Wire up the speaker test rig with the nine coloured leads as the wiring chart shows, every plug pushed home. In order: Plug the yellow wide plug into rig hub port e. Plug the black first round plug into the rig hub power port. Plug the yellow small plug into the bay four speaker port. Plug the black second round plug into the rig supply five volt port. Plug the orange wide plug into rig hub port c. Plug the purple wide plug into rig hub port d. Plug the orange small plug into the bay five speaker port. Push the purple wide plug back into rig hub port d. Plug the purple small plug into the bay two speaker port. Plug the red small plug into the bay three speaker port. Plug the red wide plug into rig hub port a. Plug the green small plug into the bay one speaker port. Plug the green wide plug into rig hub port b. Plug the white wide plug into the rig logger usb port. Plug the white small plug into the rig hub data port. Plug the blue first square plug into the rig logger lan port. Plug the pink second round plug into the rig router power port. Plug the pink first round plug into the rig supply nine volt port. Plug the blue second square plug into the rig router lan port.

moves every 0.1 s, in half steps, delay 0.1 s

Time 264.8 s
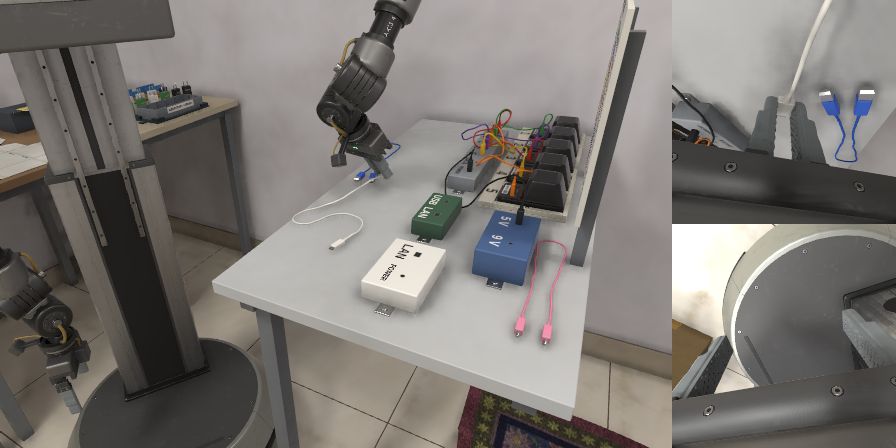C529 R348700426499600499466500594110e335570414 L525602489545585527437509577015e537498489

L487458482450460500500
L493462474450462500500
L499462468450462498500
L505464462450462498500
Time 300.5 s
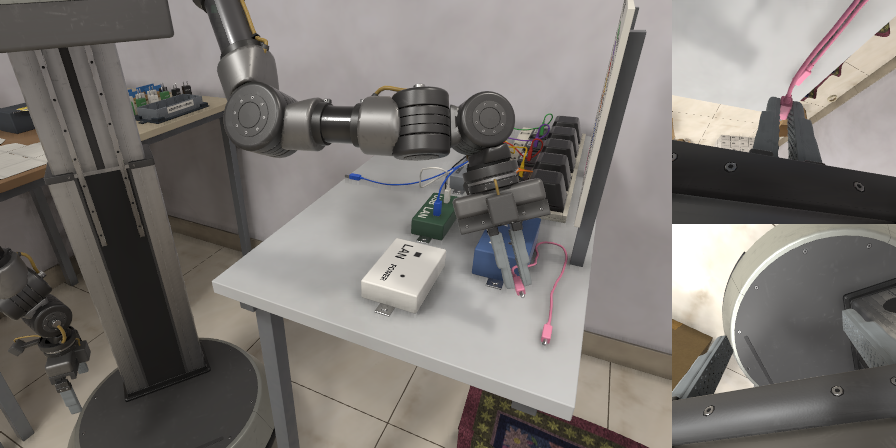C529 R348700426500600499466500594110e336569415 L556591369526585455592463484010e470551418

L475468519516532447500e442548554
L477474519518534449500e454546562
L477476517520534449500e462542567
L477478517520534451500
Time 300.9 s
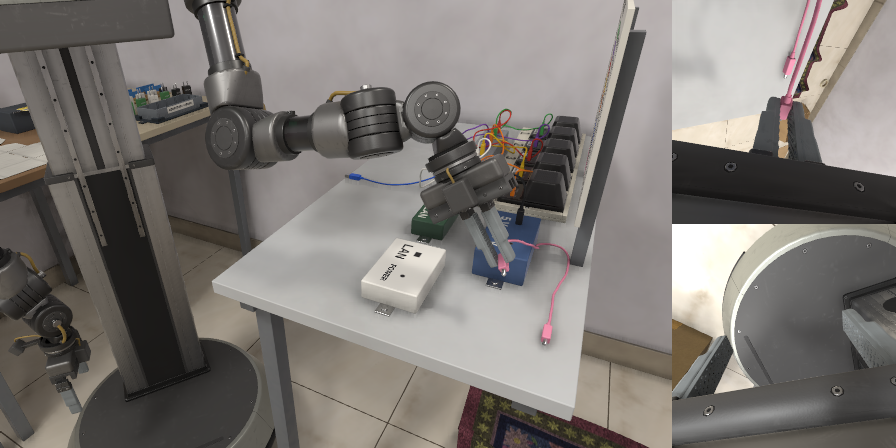C529 R348700426500600499466500594110e335570414 L552585373545578457568438460010e460560430

L477482517520534451500
L475484517520536451500
L473482517520536451500
L469482519518534453500e469522579
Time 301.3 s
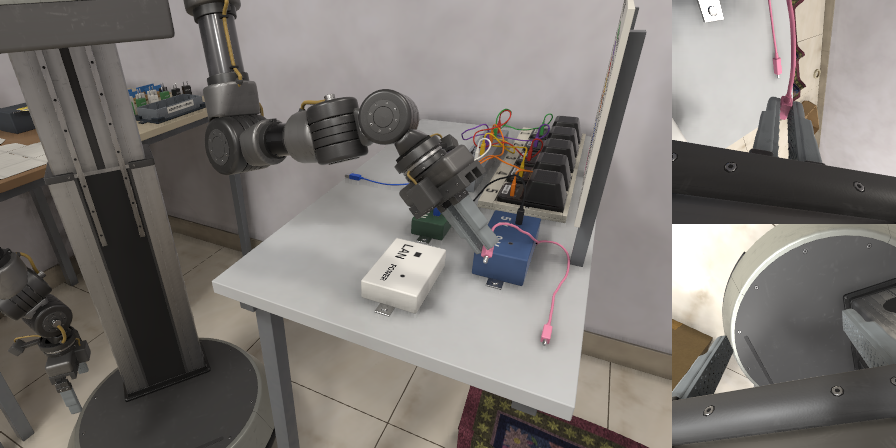C529 R348700426500600499466500594110e335570414 L547582376559567455533429438010e455566445

L465484519518534453500e467520583
L459486521516536451500e469516589
L457486522516536451500
L453490526516538453500
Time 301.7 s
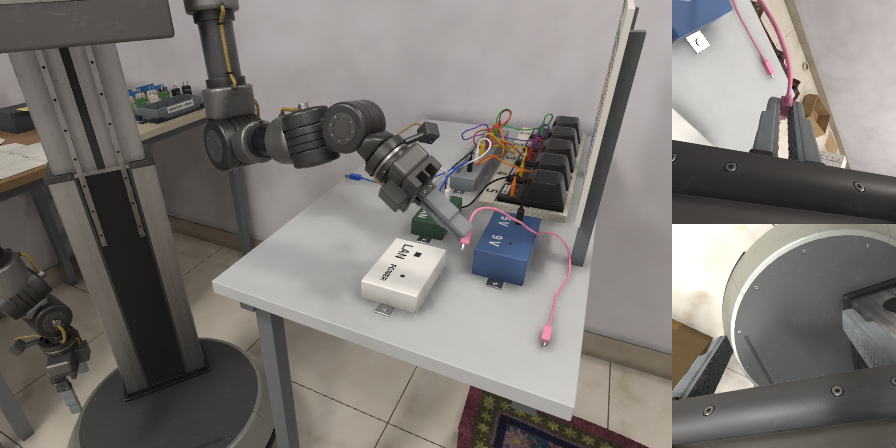C529 R348700426500600499466500594110e335570414 L539579380567552447494433426010e449569462

L451494528518538453500
L449502526520538455500
L449508522521540459500
L455514520525542461500
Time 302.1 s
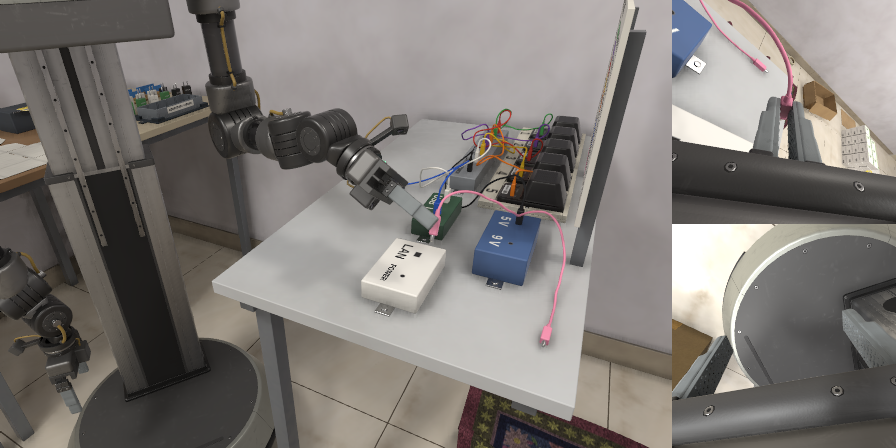C529 R348700426500600499466500594110e335570414 L529578385566540436456451425010e448569482

L461522519529542463500
L470528513531542467500
L478534509533542469500e552480556
L486538503533540473500
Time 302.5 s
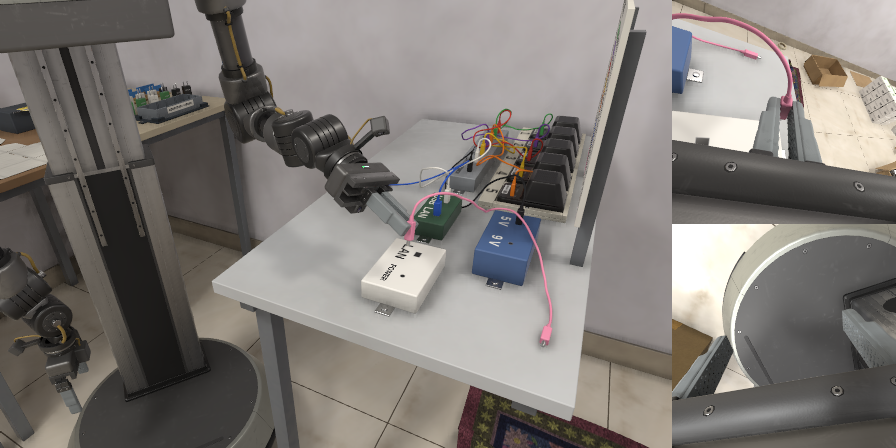C529 R348700426500600499466500594110e335570414 L523582388557539427430476433010e453566494

L492542502531536477500
L496546500525528485500
L498546500516518493500
L500530500510508496500
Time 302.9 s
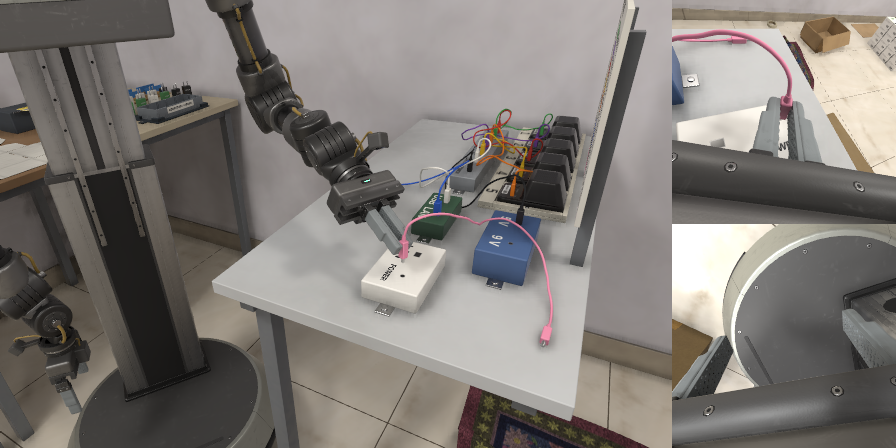C529 R348700426499600499466500594110e336569415 L522592388545547424414499448010e465563501

hold
hold
hold
L500502498498500500500
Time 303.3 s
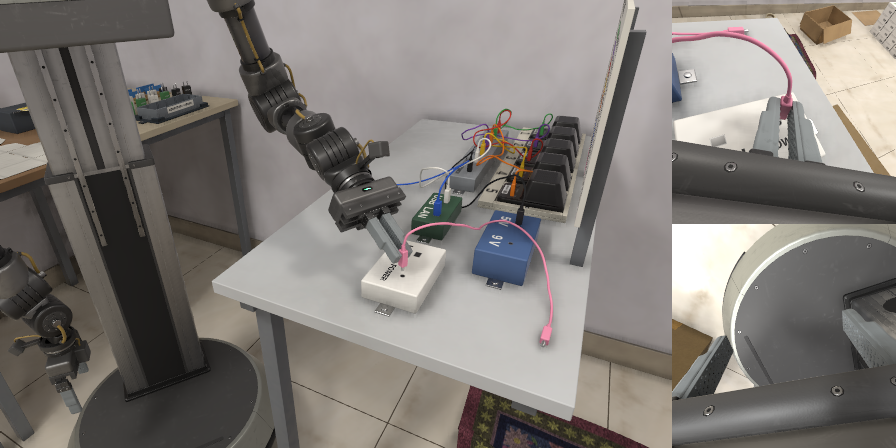C529 R348700426500600499466500594110e336569415 L522594388545548425414501449010e466562501

L500504498496500500500
L500508498496500500500
L500510498
L500512498
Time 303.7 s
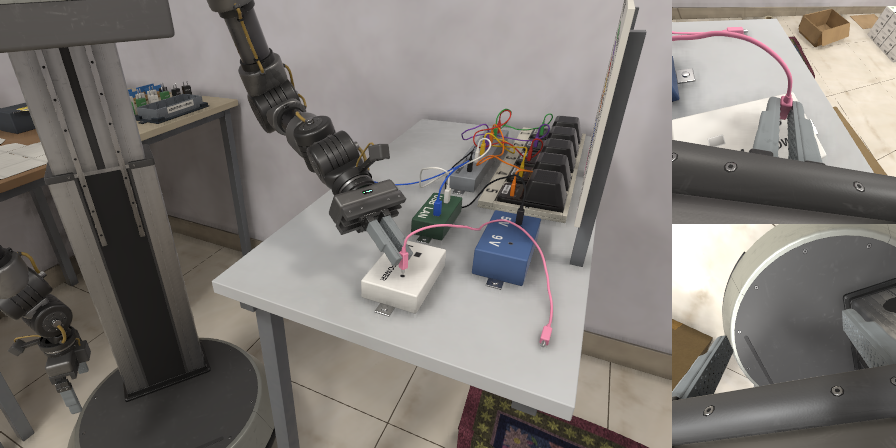C529 R348700426500600499466500594110e336569415 L522595388545547424414500449010e465563500

L500512500
L500512500
L498512500
L500518500
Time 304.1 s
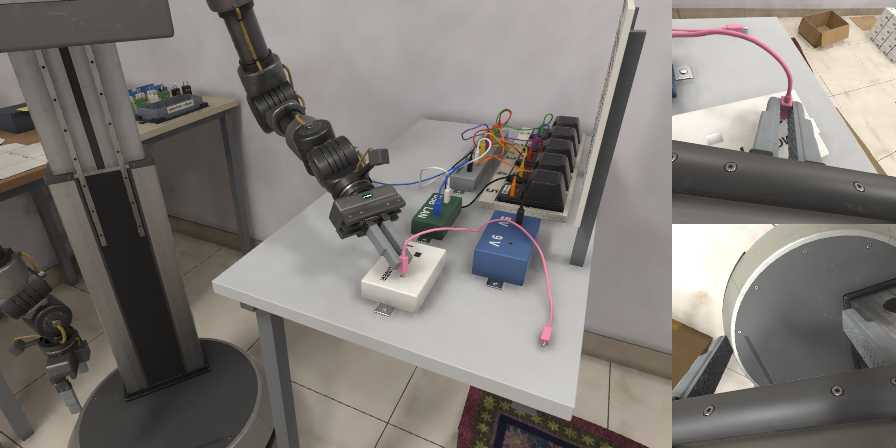C529 R348700426500600499466501594110e336569415 L522596388545545423414500449010e465563500

L500522498
L500522498
L500524498
L500528498
